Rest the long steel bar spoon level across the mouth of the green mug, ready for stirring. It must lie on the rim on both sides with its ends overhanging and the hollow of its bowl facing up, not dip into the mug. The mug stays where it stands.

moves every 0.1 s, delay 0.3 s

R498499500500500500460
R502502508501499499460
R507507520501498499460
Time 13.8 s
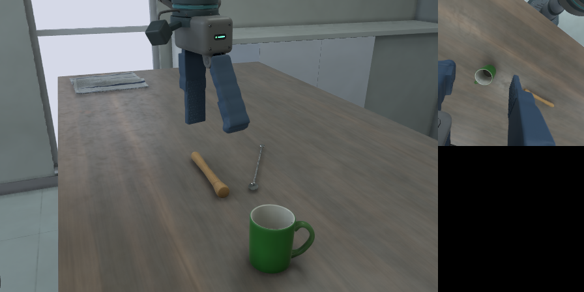C524 R489552395500600500444500583090e411435388

R513512534502497498460
R517516543503496496460
R518518547505495495468
R519519549506494495500
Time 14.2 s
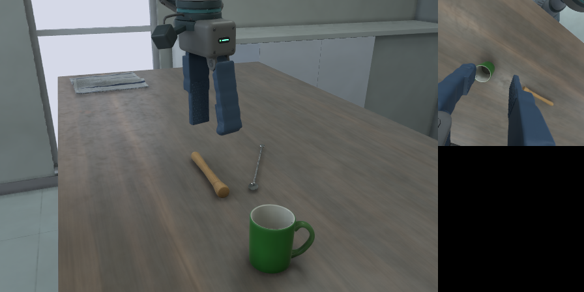C524 R491555400501600501443499582052e413436389

R519519549506493495500
R519519549506492494500
R519519549506492494500
R519519549507493494500
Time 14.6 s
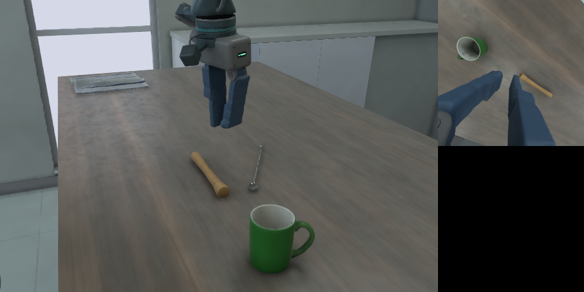C524 R500562419506600507437498577018e420442396

R519521549507493494500
R519522548507492493500
R519523547507492493500
R519524546507493493500
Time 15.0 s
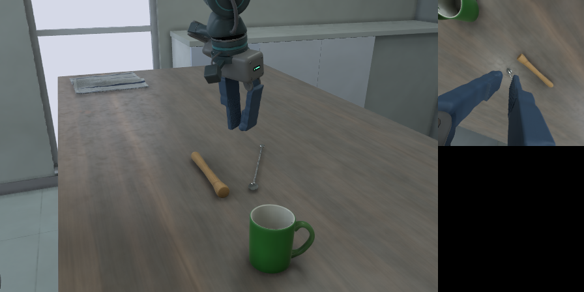C524 R508571439512598516429497570018e428449404

R518526545506493494500
R517529544506493494500
R516533541506493495500
R514537536505494495500
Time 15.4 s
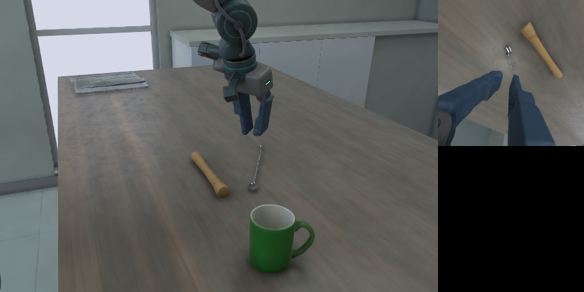C524 R517581458518595525421498562018e436459412

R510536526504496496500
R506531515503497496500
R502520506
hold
